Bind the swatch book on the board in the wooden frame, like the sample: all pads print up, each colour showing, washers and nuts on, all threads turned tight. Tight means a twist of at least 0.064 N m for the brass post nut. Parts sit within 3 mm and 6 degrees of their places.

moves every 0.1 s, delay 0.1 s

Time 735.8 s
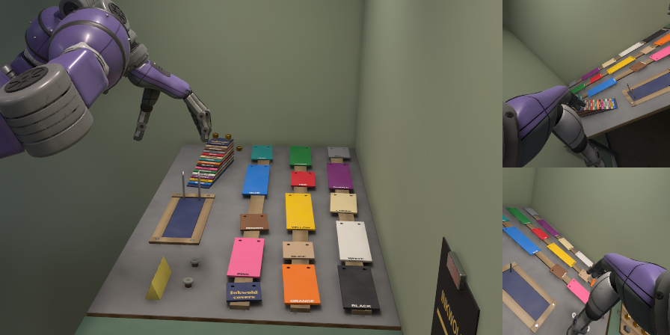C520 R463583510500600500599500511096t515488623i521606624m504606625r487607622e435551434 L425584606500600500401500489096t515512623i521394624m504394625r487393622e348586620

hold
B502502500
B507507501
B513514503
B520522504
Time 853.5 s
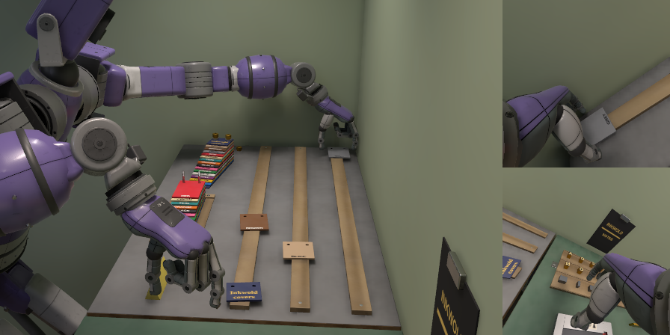C520 R477610423500600500594500465049t515503625i515590625m506544574r490540566e386580404 L558633645502600501400502507048t515497624i515410625m506457574r490459566e462585632

L501511499t500495500i500504500
Lt500495500i500504500
Lt500496500i500504500
L500499500t500496500i500505500
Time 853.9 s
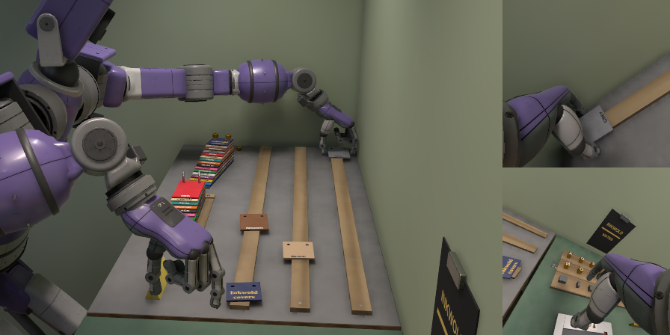C520 R478610423500600500594500465049t515503625i515590625m506544574r490540566e386580404 L559637644502600501400502507041t515492624i515415625m506457574r490459566e462587631

Lt500496500i500505500
Li500505500
L500494499i501504500
L499486498t501492499i501508499m500500497r500500497
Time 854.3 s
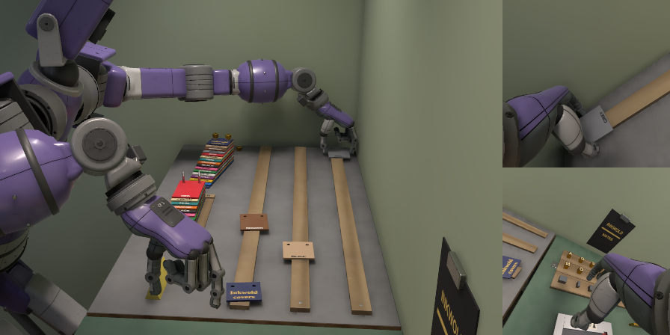C520 R478610423500600500594500465049t515503625i515590625m506544574r490540566e386580404 L559636644502600501400502507036t515489624i515419626m506457574r490459566e462586631

L495475492t501487499i501512499
L490467484m500500497r500500497
L483463475t501485499i501514499m500500497r500500497e480486521
L479465468m500500497e479485520
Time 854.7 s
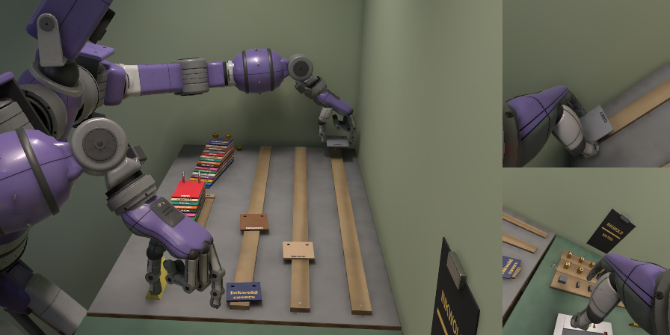C520 R478610423500600500594500465049t515503625i515590625m506544574r490540566e386580404 L556625639502600501400502507034t515488624i515420625m506457571r490459563e458583635

L475473462m500500497r500500497
L473481457m500500497r500499497
L472490455
L472496454m500500497r500499497
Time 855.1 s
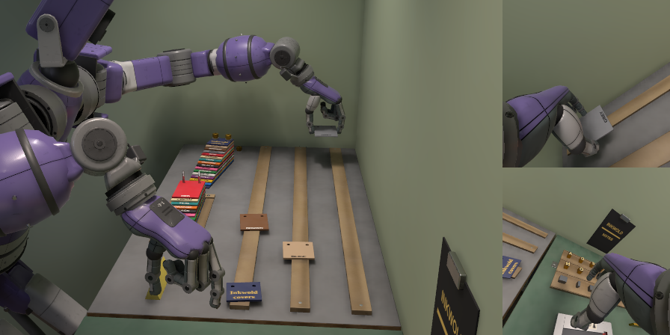C520 R477610423500600500594500465049t515503625i515590625m506544574r490540566e386581404 L545615623503600501400503507034t515487624i515420626m506456567r490459559e449579643

L471500454
L471500453m500500497r500499498
L471500454e500497500
L471500453e502497499
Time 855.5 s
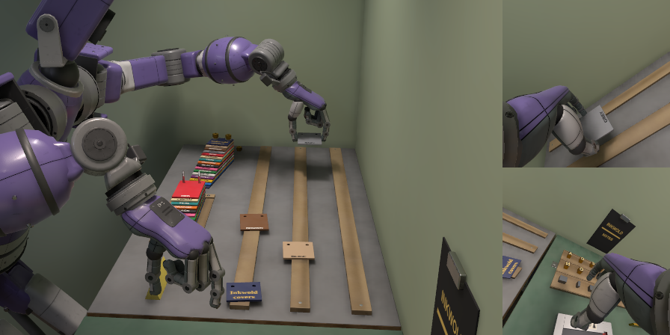C520 R477610423500600500594500465049t515503625i515590625m506544574r490540566e386581404 L533614603503600501400503507034t515487625i515420626m506456564r490458557e445579645

L470500453t500486498m500499499r500499499e505498497
L471500453
L472500454
L472500455
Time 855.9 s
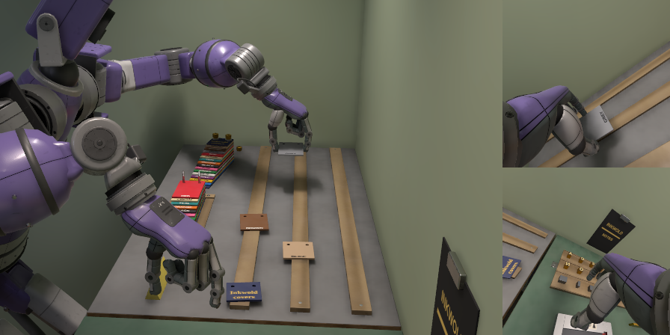C520 R477610423500600500594500465049t515503625i515590625m506544574r490540566e386580404 L521614584503600501400503507034t515487624i515420626m506456563r490457556e447578644

L471500454
L472500455
L476500462500500501500e523498480
L480500468e520497483
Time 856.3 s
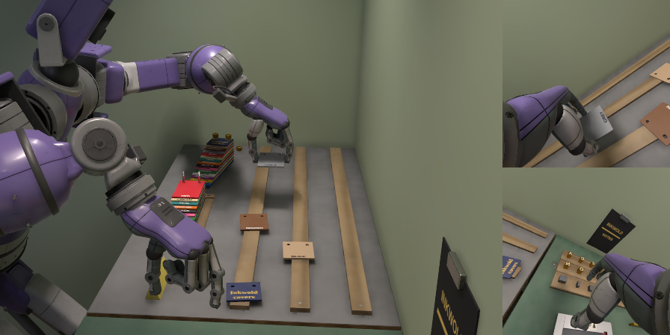C520 R477610423500600500594500465049t515503625i515590625m506544574r490540566e386580404 L509614564502600501400502507034t515487624i515420626m506455563r490457555e456579638

L486499479
L491500486
hold
L499500498
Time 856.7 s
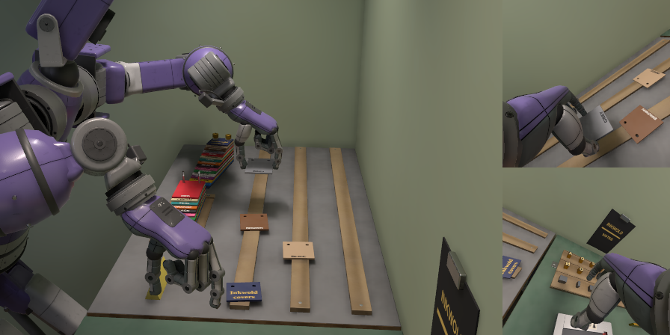C520 R477610423500600500594500465049t515503625i515590625m506544574r490540566e386581404 L503614556502600501400502507034t515487624i515420626m506455563r490457555e462579631

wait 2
B499500500
B491500500
B477500500
B462500500
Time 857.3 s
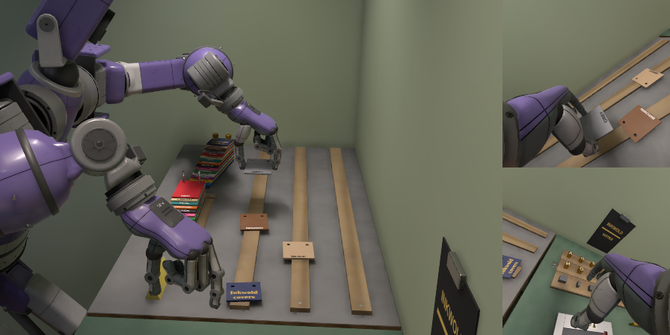C520 R477611423500600500594500465049t515503625i515590625m506544574r490540566e385581405 L503614556501600501400501507034t515487624i515420626m506455563r490457555e462579631

B450500501
B443499501
B442499501
B449500500
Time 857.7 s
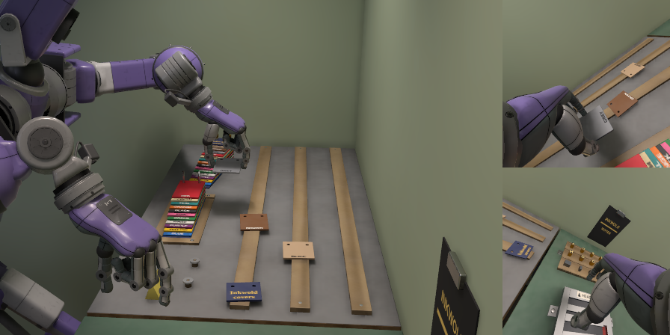C520 R458610424500600500594500465049t515503625i515590625m506544574r490540566e366581406 L483614558502600501400501507034t515487624i515420626m506455563r490457555e442579633

B460500500
B475500500
hold
hold
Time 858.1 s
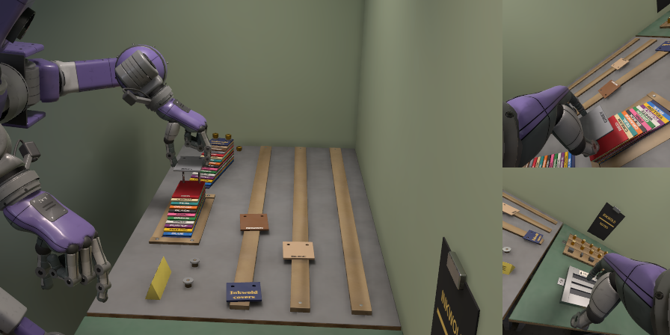C520 R439610426500600500594500465049t515503625i515590625m506544574r490540566e348581407 L464614559502600501400502507034t515487624i515420626m506455563r490457555e424579634

hold
hold
hold
hold
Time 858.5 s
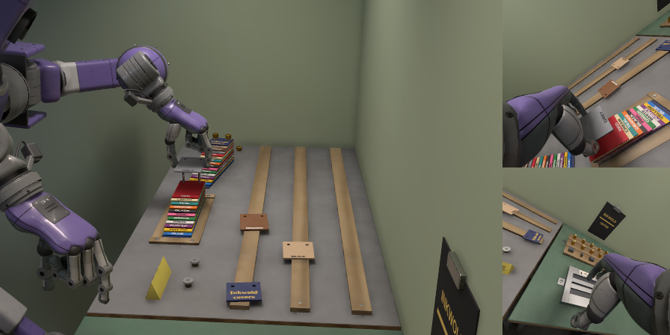C520 R440610425500600500594500465049t515503625i515590625m506544574r490540566e349581407 L465614559502600501400501507034t515487624i515420626m506455563r490457555e425579634

hold
L500505500
L498509500
L498511500
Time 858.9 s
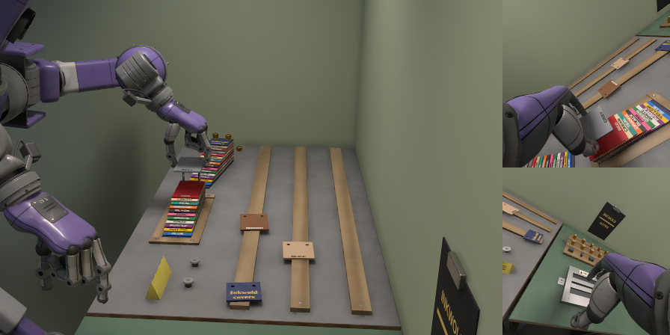C520 R440610425500600500594500465049t515503625i515590625m506544574r490540566e348581407 L465615559502600501400502507034t515487624i515420626m506455563r490457555e425579634

L499510500
L499506500
hold
hold
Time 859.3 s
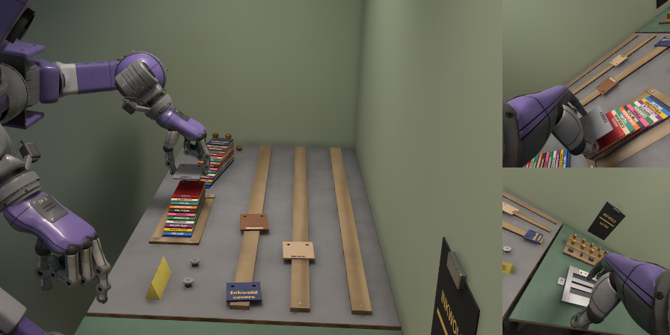C520 R440610425500600500594500465049t515503625i515590625m506544574r490540566e348581407 L464618559502600501400502507034t515487624i515420626m506455563r490457555e424581634

hold
hold
L500502500
L499503500
L499505500
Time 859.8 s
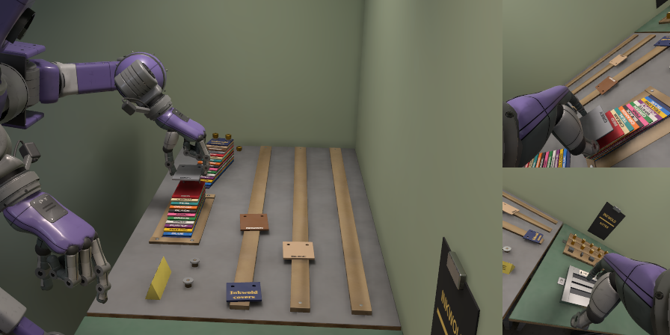C520 R440610425500600500594500465049t515503625i515590625m506544574r490540566e348581407 L464619559502600501400502507034t515487624i515420626m506455563r490457555e424581634

L499506500
L500506500
L500506500
hold
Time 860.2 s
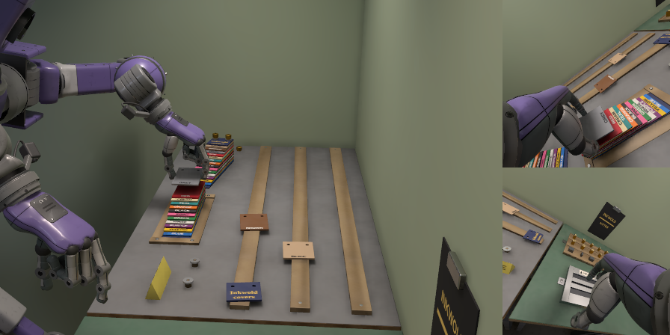C520 R440610425500600500594500465049t515503625i515590625m506544574r490540566e348581407 L464621559502600501400502507034t515487624i515420626m506455563r490457555e424582634

L500502501
hold
L500500500
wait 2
L500505500
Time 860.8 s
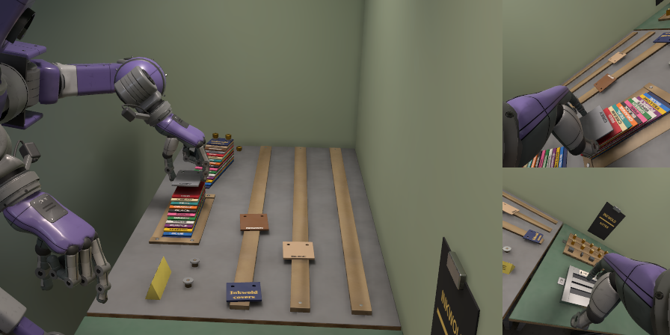C520 R440610425500600500594500465049t515503625i515590625m506544574r490540566e348581407 L464622559502600501400502507034t515487624i515419626m506455563r490457555e424583634

L500510499
L500511500t502487499
L500508500
L500505500
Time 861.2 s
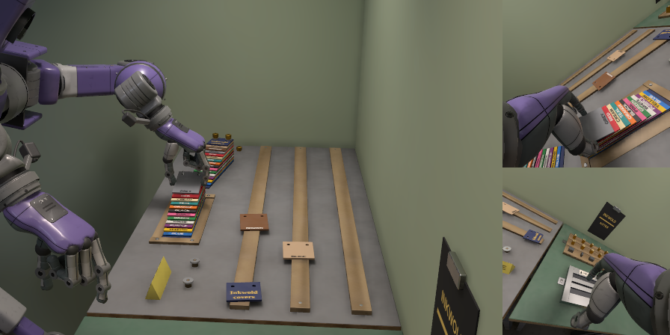C520 R440610425500600500594500465049t515503625i515590625m506544574r490540566e348581407 L464625559502600501400502507034t514487624i515419626m506455563r490457555e423585634

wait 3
Lt500493499i500507499
Lt500501500i500501500
L500499500500499500500i500499500
L500498500t500502500i500498500
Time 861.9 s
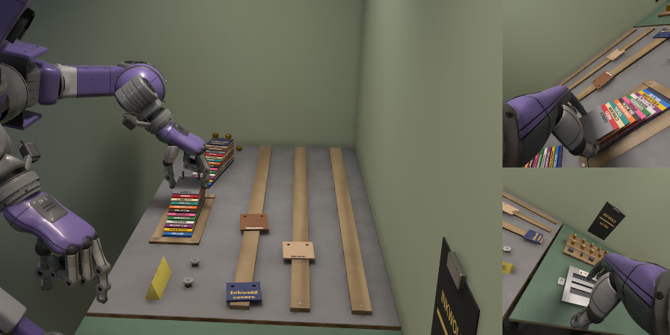C520 R440610425500600500594500465049t515503625i515590625m506544574r490540566e348581407 L464626559502600501400502507036t515488624i514419626m506455563r490457555e423585635

L500494500t500502500i500498500
L501488500t500503500i500497500
L503478498t500507500i500492500m500501504r500502504
L508471495m500502507r500503506e508483494
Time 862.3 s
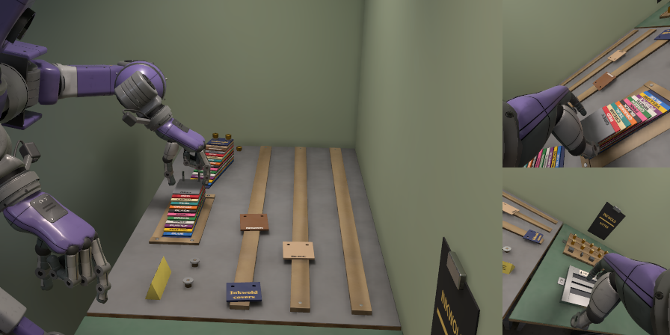C520 R440610425500600500594500465049t515503625i515590625m506544574r490540566e348581407 L464624559502600501400502506039t515491624i515416626m506455563r490457555e424584634

L521476485500499500500m500502507r500502507
L533488477500497500500i500499500m500500506r500501506
L540498472500497500500m500499505r500500504
L542503471500497500500r500500503
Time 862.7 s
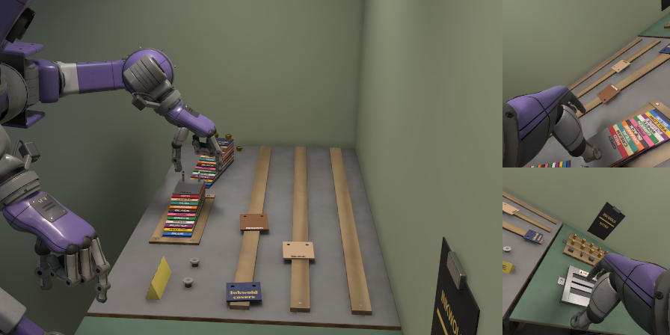C520 R440610425500600500594500465049t515503625i515590625m506544574r490540566e348581407 L472615553501600501400501504048t515497624i514409626m506458570r490459563e430580627

L540510472500497499500r500500502e519502467
L538516474499497499500
L536523475499496499500
L532528478
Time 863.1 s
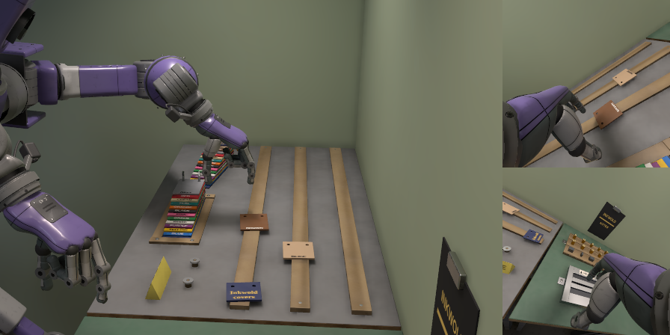C520 R440610425500600500594500465049t515503625i515590625m506544574r490540566e348581407 L490618541501600501400501499048t515497624i514410626m506457574r490459566e439581612

L523530484500498499500
L515527490
L507521496
L503514499
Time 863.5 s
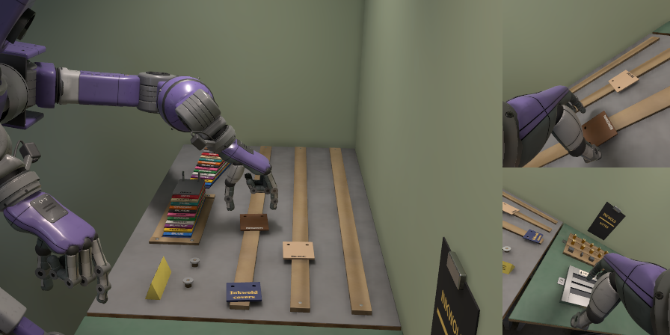C520 R440610425500600500594500465049t515503625i515590625m506544574r490540566e348581407 L500630534501600501400501496048t515497624i514410626m506456574r490459566e442586602

L500507500
hold
hold
hold
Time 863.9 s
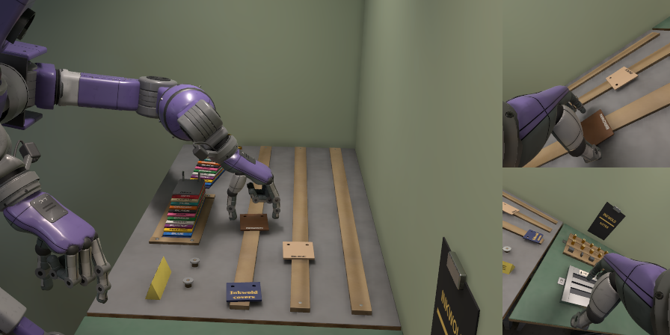C520 R440610425500600500594500465049t515503625i515590625m506544574r490540566e348581407 L500633534501600500400502496048t515497624i514410626m506456574r490459566e442588601

hold
L500506500500499500500t500495500i501503500
L500512500e499503500
L499510500t500495500i500503500
Lt500495500i500504500
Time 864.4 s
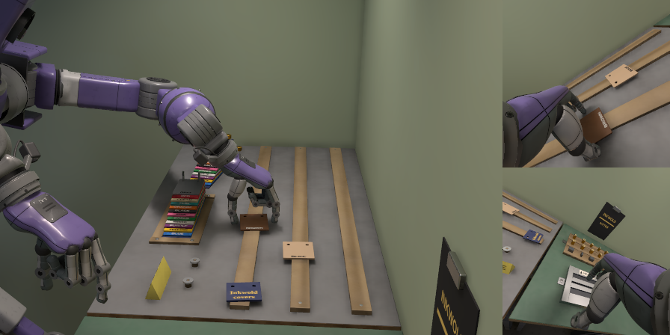C520 R440610425500600500594500465049t515503625i515590625m506544574r490540566e348581407 L500636534502600500400502495043t515493624i515412626m506456574r490459566e442589601

Lt500495500
Li500503500
Lt500496500i500504500
L500499500t500497500i500504500
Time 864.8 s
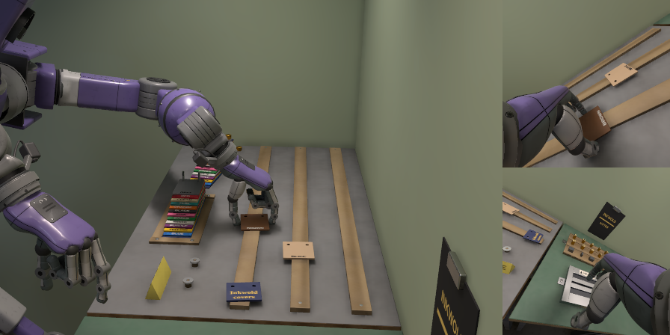C520 R440610425500600500594500465049t515503625i515590625m506544574r490540566e348580407 L500637534502600500400502495037t515488624i515416626m506456574r490459566e442589601

L500494500t500501500i500499500
L498486502t500497500i500503500r500500499
L492475506500501500500t501491499i501508499m500500497r500500497
L484466512500502500500t501487499i501513499
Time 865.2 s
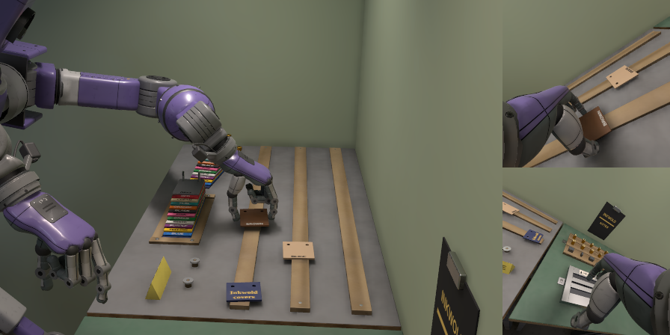C520 R440610425500600500594500465049t515503625i515590625m506544574r490540566e348580407 L499633535501600500400501495036t515488624i515417626m506456574r490459566e442588602

L476463518500503500500m500500497r500500497e493481527
L468464523500504500500t501486499i501514499m500500497r500500497
L462472527500504500500m500500497
L459481530500504501500m500500497r500500497
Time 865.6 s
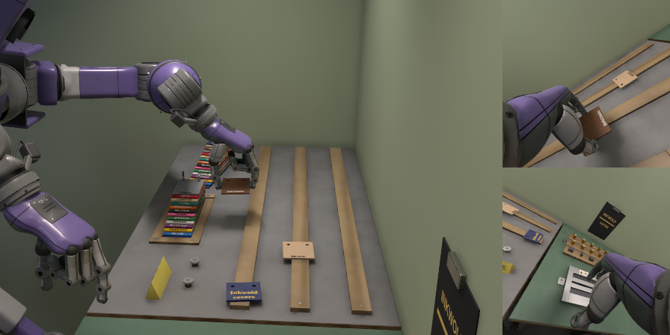C520 R440610425500600500594500465049t515503625i515590625m506544574r490540566e348581407 L490619541502600500400502499034t515486624i515418625m506456570r490459562e439581612

L458490532500503501500t500486498m500500497r500499497
L457496532501503501500e474496539
L462503527501503501500m500500497r500499497e475498533
L470508521500502501500e478501526
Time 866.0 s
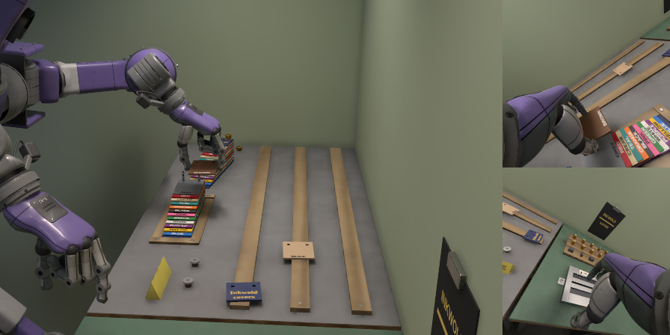C520 R440610426500600500594500465049t515503625i515590625m506544574r490540566e348581407 L471614556503600500400503505033t515486624i515418626m506456566r490458558e429580628

L483512512
L493512505500501501500t501487498m500499498r500499499
L498507501
L500503500
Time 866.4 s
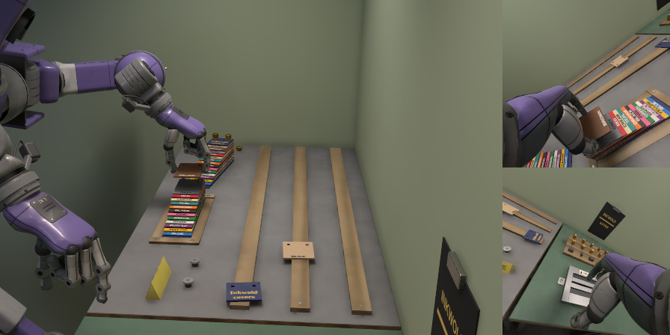C520 R440610425500600500594500465049t515503625i515590625m506544574r490540566e348581407 L464618560502600500400502507034t515486624i515418626m506456564r490458556e423581636

hold
hold
hold
L499502500500499500500
L498504501
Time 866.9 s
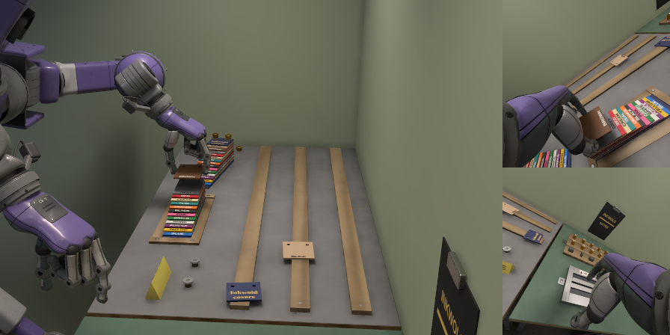C520 R440610425500600500594500465049t515503625i515590625m506544574r490540566e348581407 L464618560502600500400502507034t515486624i515418626m506455563r490457556e423581636

L498506501
L500506501
L500506500
L500506500
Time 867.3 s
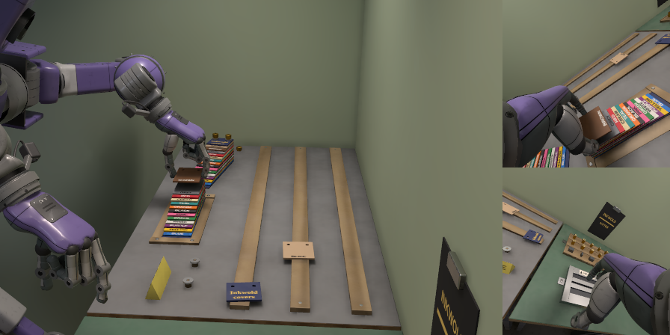C520 R440610425500600500594500465049t515503625i515590625m506544574r490540566e348581407 L464621560502600500400502506034t515486624i515418626m506455563r490457556e422582636

hold
hold
hold
L500504500499500501500
L500508500498500501500
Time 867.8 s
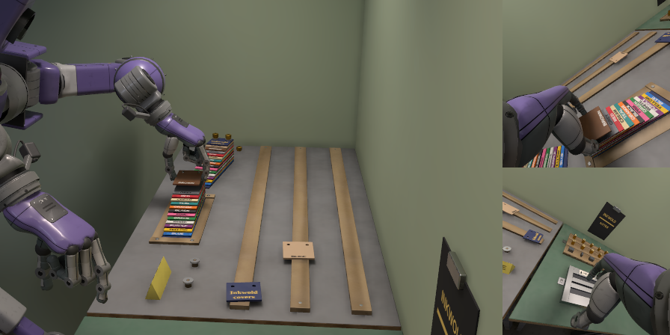C520 R440610425500600500594500465049t515503625i515590625m506544574r490540566e348581407 L464622560502600500400502506034t515486624i515418626m506455563r490457556e422583636

L500509500
L500507500
L500504500
L500502500
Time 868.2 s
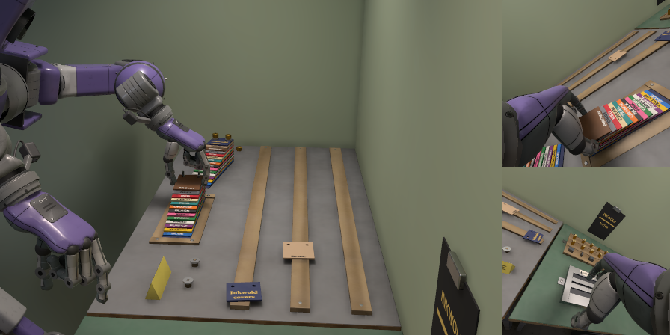C520 R440610425500600500594500465049t515503625i515590625m506544574r490540566e348581407 L464625560501600498400501506034t515486624i515418626m506455563r490457556e421585636

hold
hold
R505500505 Lt501490499i500510499
R511501511500499500500 L500499500500499500500t500497500i500503500
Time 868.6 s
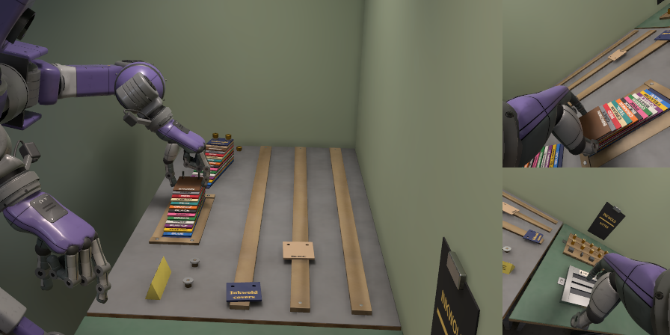C520 R440610425500600500594500465049t515503625i515590625m506544574r490540566e348581407 L464626560501600498400501506034t515486624i515418626m506455563r490457556e421585637

R522502520500497500500 Lt500501500i500499500
R531502528500496500500 L500498500t500502500
R537502535500496500500 L500494500t500502500i500498500
R540502539500496499500 L500487501t500502500i500498500
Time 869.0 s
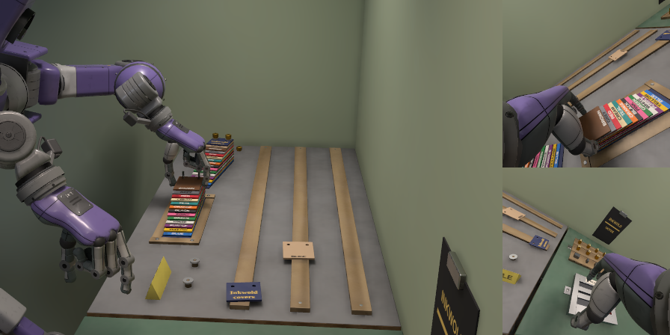C520 R448611433500600500595500469049t515503625i515590625m506544574r490540566e359576406 L464625560501600498400501505036t515488624i515416626m506455563r490457556e421585636

R541502540500495499500 L500476507t500507500i500495500m500500502r500501501
R541503539500495499500e552480513 L501469516t500508500i500494500m500501506r500501505
R541503540500496499500e552481517 L501476532i500496500m500500506r500503506
R541502539500496499500e550484521 L501488546m500500506r500502506
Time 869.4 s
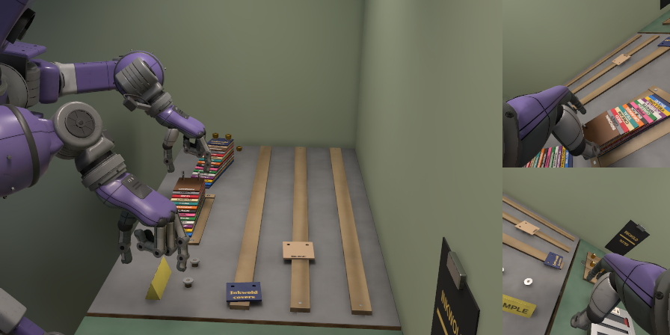C520 R465612450500600500597500475049t515503625i515590625m506544574r490540566e381567409 L464616563501600498400501505044t515493624i515412626m506456565r490458557e420581638

R541502540500495500500 L501495554501501500500m500500506r500501505
R541502539500495499500 L502497555r500500504
R541502539500495499500 L502497555
R542503539500495499500 L502497555500500501500
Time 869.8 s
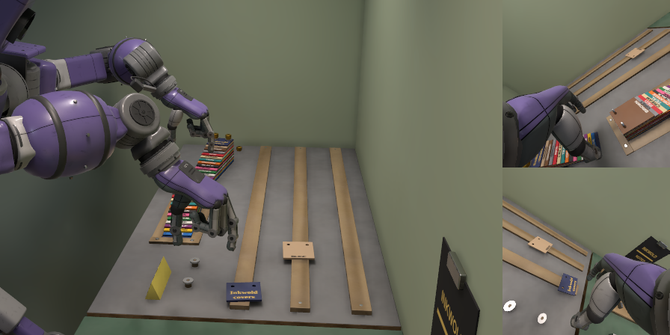C520 R483613466500600499598500481049t515503625i515590625m506544574r490540566e402561420 L464613584501600499400501506048t515497624i515410626m506456573r490460565e401578651

R542503539500496499500 L502497555m500500501
R541505539500496499500 L502497555
R541509538500496499500e533503540 L502497554501500500500
R539514536500495499500e530506541 L502497551
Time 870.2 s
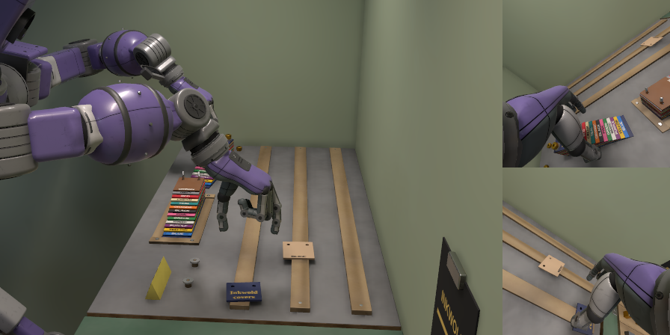C520 R500615483500600499599500488049t515503625i515590625m506544574r490540566e420561435 L465611608500600499400500506048t515497624i515410626m506456574r490460566e383575657

R537520534500495499500 L502497545
R535527532500495499500 L501498538
R527531524500497499500 L501499525
R519529516500498499500 L500499515501500500500
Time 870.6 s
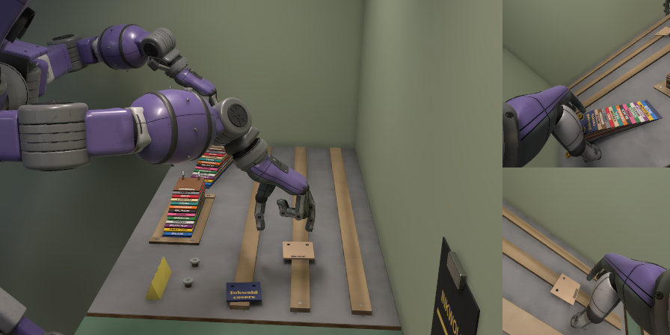C520 R516623498500600500600500495049t515503625i515590625m506544574r490540566e432566453 L466610627500600499400500506048t515497624i515410626m506456574r490460566e373572658

R510523507 L500500507
R504516502 L500500502
R501508499
R500502499
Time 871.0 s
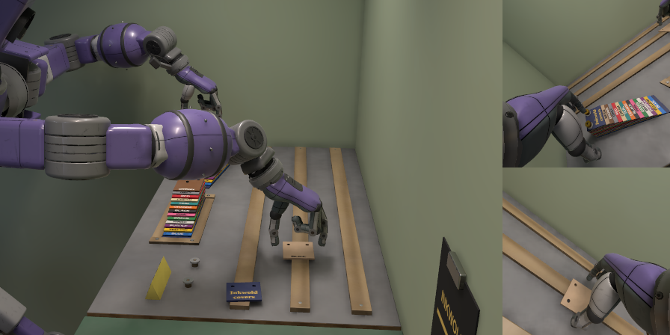C520 R521633503501600500600499497049t515503625i515590625m506544574r490540566e435573461 L466610631500600500400500506048t515497624i515410626m506456574r490460566e372572658

hold
hold
hold
R500507500t500504500i500495500
R499512500
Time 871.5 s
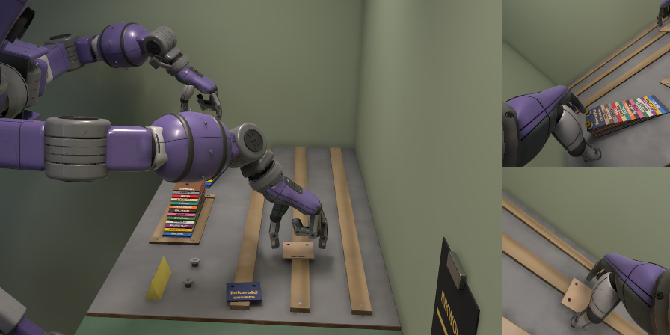C520 R521633503501600500600499497049t515503625i515590625m506544574r490540566e435573461 L466610631500600500400500506048t515497624i515410626m506456574r490460566e372572658

R499510500i500495500
Rt500504500i500495500
Ri500495500
Rt500503500i500495500
